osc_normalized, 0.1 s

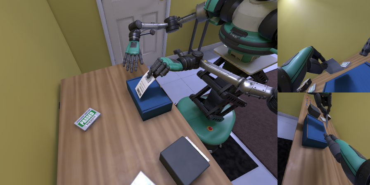R 617 -164 84, 10 16 -98, 45 87 19, 29, tips 55 104 74, 27 143 97, 5 153 102, -18 145 98, -40 123 85. L 623 57 173, 82 3 -58, -58 -1 -82, 0, tips 16 -41 123, 17 -52 125, 6 -45 63, -10 -43 56, -22 -42 50. Base. Camera 803 459 552, -20 -65 -73, -94 35 -6

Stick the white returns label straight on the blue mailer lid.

[0.000, 0.000, 0.000, 0.000, 0.000, 0.000, 0.39, 0.000, 0.000, 0.000, 0.000, 0.000, 0.000, 0.000, 0.000, 0.000, 0.000, 0.000, 0.000, 0.000, 0.000, 0.000, 0.004, -0.018, -0.003, 0.000, 0.000, 0.000, 1.00, 0.000, 0.000, 0.000, 0.000, 0.000, 0.000, 0.000, 0.000, 0.000, 0.000, 0.000, 0.000, 0.000, 0.000, 0.000, 0.000, 0.000, 0.000]
